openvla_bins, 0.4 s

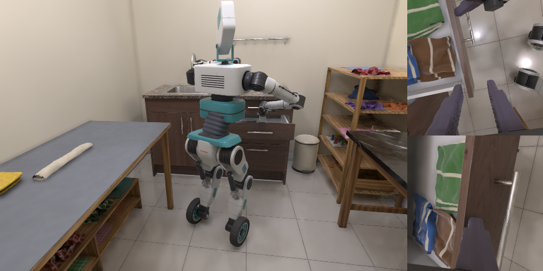R 473 -89 2003, 13 49 86, -12 87 -48, 0. L 274 -317 1938, 10 94 34, -23 35 -91, 40. Base. Camera 1351, -2 -94 -35

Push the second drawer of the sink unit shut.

132 113 169 141 129 124 0 128 128 128 128 128 128 80 128 128 128
